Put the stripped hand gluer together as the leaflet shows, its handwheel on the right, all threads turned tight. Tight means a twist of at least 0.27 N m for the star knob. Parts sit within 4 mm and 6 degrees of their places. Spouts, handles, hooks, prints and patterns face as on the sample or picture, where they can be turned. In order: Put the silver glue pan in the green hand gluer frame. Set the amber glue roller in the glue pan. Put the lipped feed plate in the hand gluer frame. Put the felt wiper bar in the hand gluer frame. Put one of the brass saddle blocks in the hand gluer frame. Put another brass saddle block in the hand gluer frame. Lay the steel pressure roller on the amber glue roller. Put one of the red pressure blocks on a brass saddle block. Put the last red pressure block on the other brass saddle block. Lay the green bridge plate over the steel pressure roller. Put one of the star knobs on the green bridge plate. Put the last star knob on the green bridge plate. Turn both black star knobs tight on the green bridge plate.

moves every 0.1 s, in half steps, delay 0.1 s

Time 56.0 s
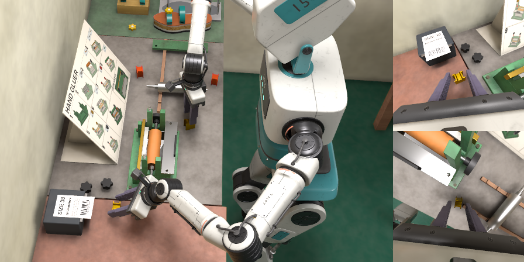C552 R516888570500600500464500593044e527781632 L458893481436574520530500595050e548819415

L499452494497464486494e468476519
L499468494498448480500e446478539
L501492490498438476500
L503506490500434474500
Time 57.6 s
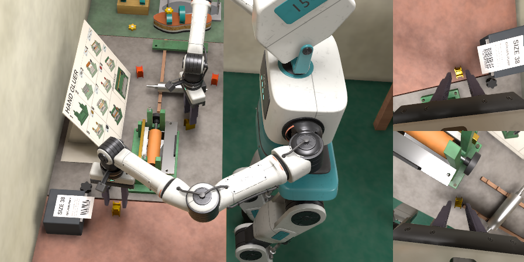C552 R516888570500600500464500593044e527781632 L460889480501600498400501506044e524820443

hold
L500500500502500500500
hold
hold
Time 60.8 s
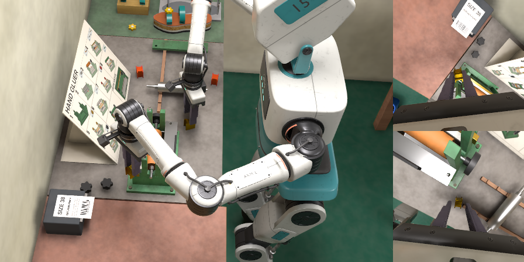C552 R516888570500600500464500593044e527781632 L474858495500600499437501577023e524806441

L544468542500574498500e499464508
L538490540500568498500e497478510
L533502533500558500500e497490508
L520518520500534500500
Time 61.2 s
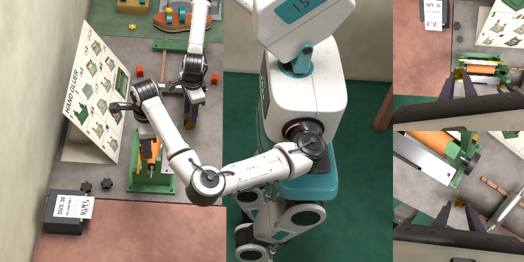C552 R516888570500600500464500593044e527781632 L485850505500600500493500600023e524797443

L505528507
L500526500
L500516498
L500506500
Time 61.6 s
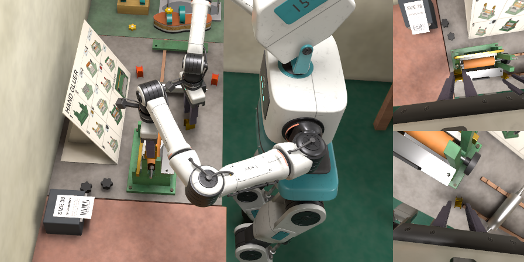C552 R516888570500600500464500593044e527781632 L486855507500600500503500600023e523799443

hold
hold
hold
L500502498
L500506498
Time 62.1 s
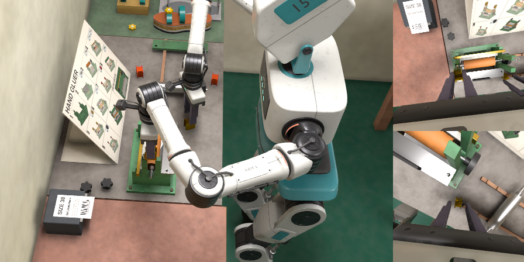C552 R516888570500600500464500593044e527781632 L486856507500600500502500600023e523800443

L500510500
L500512500
hold
hold
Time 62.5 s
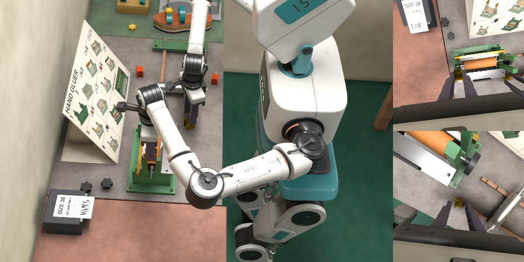C552 R516888570500600500464500593044e527781632 L486858506500600500502500600023e524801442

hold
L502516500
L500536500
L500550500
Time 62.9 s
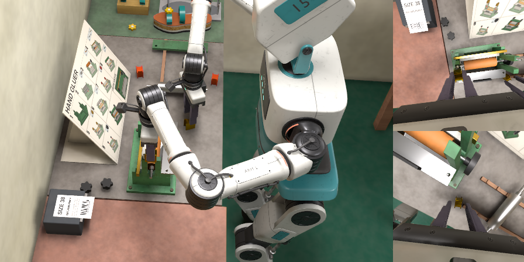C552 R516888570500600500464500593044e527781632 L486859507500600500502500600023e524802442

L500554500502500500500
L500552500
L500544500
L500532500
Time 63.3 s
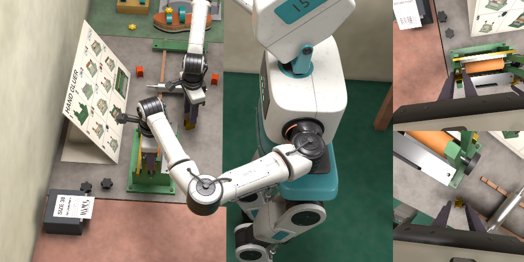C552 R516888570500600500464500593044e527781632 L486871507500600501502499600023e524807441

L500522500
L500510500
hold
hold
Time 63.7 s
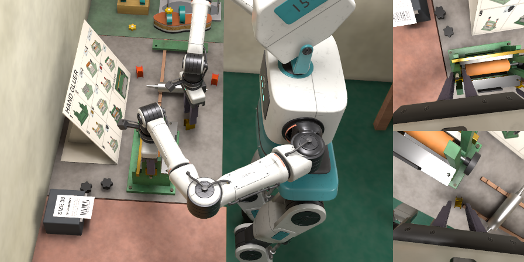C552 R516888570500600500464500593044e527781632 L486877507500600501502499600023e524810441

R500520500e493524507 L500500500500500500510
R500538500e487546507 L500500500500500500509
R500538500
R500526500
